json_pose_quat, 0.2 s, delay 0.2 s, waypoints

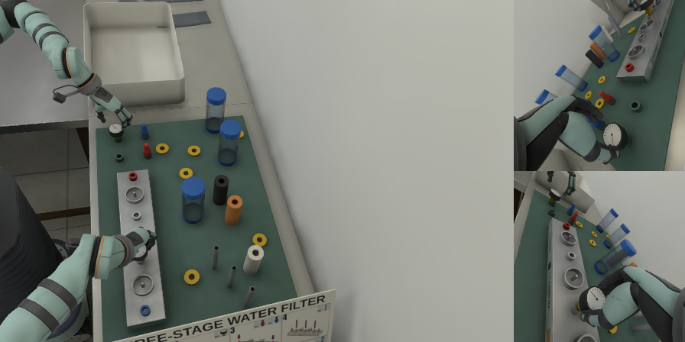R 480 -290 101, 0 0 -100, 83 56 0, 33, tips 15 16 105, 16 63 105, 3 61 105. L 496 127 89, 0 0 -100, -83 56 0, 50, tips 13 -8 104, 18 -70 105, 4 -71 105. Base. Camera 489 -687 985, 31 49 -81, 92 -36 14
{"right": {"position": [0.480, -0.290, 0.101], "rotation": [0.002, -0.472, -0.882, -0.002], "gripper": 0.033, "thumb": [0.015, 0.016, 0.105], "index": [0.016, 0.063, 0.105], "middle": [0.003, 0.061, 0.105]}, "left": {"position": [0.496, 0.127, 0.089], "rotation": [0.002, 0.469, -0.883, -0.002], "gripper": 0.050, "thumb": [0.013, -0.008, 0.104], "index": [0.018, -0.070, 0.105], "middle": [0.004, -0.071, 0.105]}, "base": [0.000, 0.000, 0.000]}

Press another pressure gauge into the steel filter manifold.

{"right": {"position": [0.480, -0.289, 0.096], "rotation": [0.001, -0.471, -0.882, 0.001], "gripper": 0.019, "thumb": [0.015, 0.053, 0.090], "index": [0.017, 0.037, 0.097], "middle": [0.003, 0.049, 0.101]}, "left": {"position": [0.496, 0.126, 0.089], "rotation": [0.002, 0.470, -0.883, -0.002], "thumb": [0.012, -0.008, 0.104]}}
